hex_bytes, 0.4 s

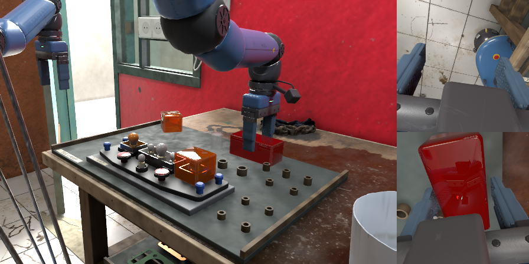R 155 270 782, 0 100 0, 68 0 73, 71. L -428 175 1003, 0 100 0, 79 0 -61, 94. Base. Camera 320, 1 30 95, 100 -3 0

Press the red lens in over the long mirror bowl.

801800806800800800ABB800800800800800800000800800800
